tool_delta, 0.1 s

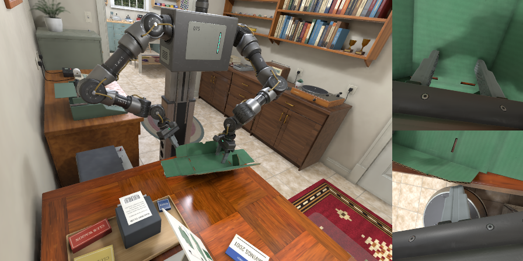R -26 627 851, 54 82 -20, -58 18 -80, 0. L 215 653 828, -12 99 -5, -35 0 94, 59. Base. Camera 668, 7 52 85, 99 -13 0

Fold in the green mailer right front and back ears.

R509513514501498500500 L499500508500501500501 B500500500
